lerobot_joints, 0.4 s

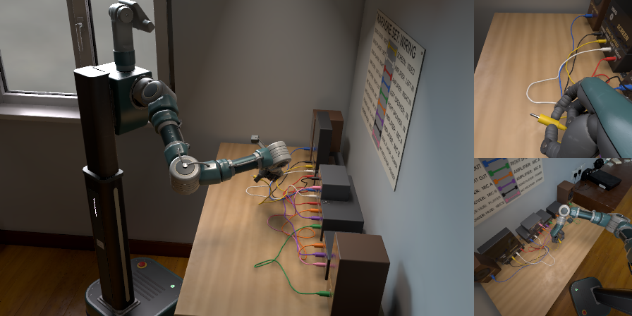R joints -46 50 58 96 102 -87 -27, 250 -484 909, -20 46 -86, 97 19 -13, 0, tips 19 35 105, 19 56 107, 6 45 62, -10 43 56, -22 42 50. Torso joints 709. Base. Camera -944 -1343 1767, 69 56 -46, 64 -77 2
{"j1.pos": -46.5, "j2.pos": 49.6, "j3.pos": 58.5, "j4.pos": 95.9, "j5.pos": 102.4, "j6.pos": -86.7, "j7.pos": -26.5, "grip.pos": 0, "thumb_x.pos": 18.6, "thumb_y.pos": 35.4, "thumb_z.pos": 105.2, "index_x.pos": 18.7, "index_y.pos": 56.5, "index_z.pos": 107.0, "middle_x.pos": 6.2, "middle_y.pos": 45.2, "middle_z.pos": 62.4, "ring_x.pos": -10.0, "ring_y.pos": 42.8, "ring_z.pos": 55.6, "little_x.pos": -22.1, "little_y.pos": 41.8, "little_z.pos": 50.2, "t1.pos": 709.0, "forward.pos": 0.0, "left.pos": 0.0, "turn_left.pos": 0.0}

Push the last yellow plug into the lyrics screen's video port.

{"j1.pos": -45.9, "j2.pos": 48.7, "j3.pos": 56.8, "j4.pos": 106.9, "j5.pos": 90.0, "j6.pos": -71.8, "j7.pos": 6.9, "grip.pos": 0, "thumb_x.pos": 20.2, "thumb_y.pos": 51.2, "thumb_z.pos": 96.3, "index_x.pos": 21.7, "index_y.pos": 41.1, "index_z.pos": 96.2, "middle_x.pos": 6.3, "middle_y.pos": 45.3, "middle_z.pos": 62.4, "ring_x.pos": -10.2, "ring_y.pos": 43.0, "ring_z.pos": 55.4, "little_x.pos": -21.6, "little_y.pos": 41.9, "little_z.pos": 50.5, "t1.pos": 709.3, "forward.pos": 0.0, "left.pos": -0.1, "turn_left.pos": 0.0}
